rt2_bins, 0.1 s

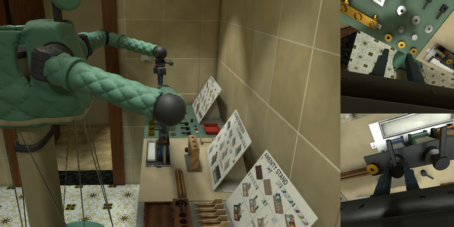R 552 28 185, 0 0 -100, 0 100 0, 26. L 537 508 311, 0 0 -100, 28 -96 0, 35. Base. Camera 516 -1446 835, 4 93 -35, 100 -4 1

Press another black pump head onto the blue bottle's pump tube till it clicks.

0 128 128 128 128 128 128 161 128 128 128 128 128 128 174 128 128 128
